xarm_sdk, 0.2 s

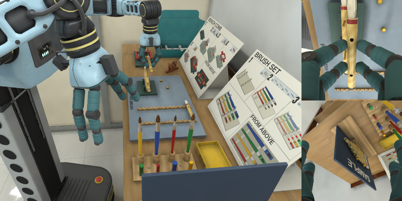R 410 -305 305, 26 0 -97, 33 94 9, 112, tips 19 -66 131, 19 66 131, -19 66 131, -19 -66 131. L 407 255 157, 1 0 -100, 97 25 1, 10, tips 19 13 131, 19 -13 132, -19 -13 131, -19 13 131. Base. Camera 532 -643 583, -11 81 -57, 99 14 2
right.set_servo_cartesian([409.6, -305.4, 305.1, 174.8, 14.2, 159.5])
right.set_gripper_position(850)
right.move_thumb(18.6, -65.9, 131.1)
right.move_index(18.6, 65.7, 131.2)
right.move_middle(-18.6, 65.7, 131.2)
right.move_ring(-18.6, -65.7, 131.2)
left.set_servo_cartesian([407.1, 255.1, 157.1, 179.6, 0.1, 104.3])
left.set_gripper_position(77)
left.move_thumb(18.6, 13.2, 131.3)
left.move_index(18.6, -13.0, 131.7)
left.move_middle(-18.6, -13.4, 131.1)
left.move_ring(-18.6, 13.3, 131.2)
base.move(0.0, 0.0, 0.0)

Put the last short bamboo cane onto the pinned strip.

right.set_servo_cartesian([409.8, -305.5, 305.0, 174.7, 14.2, 159.5])
left.set_servo_cartesian([407.1, 255.2, 157.2, 179.7, 0.1, 104.3])
left.set_gripper_position(0)
left.move_thumb(18.6, 11.6, 131.1)
left.move_index(18.6, -9.3, 131.0)
left.move_middle(-18.6, -11.0, 130.3)
left.move_ring(-18.6, 11.0, 130.4)
base.move(0.0, 0.1, 0.0)
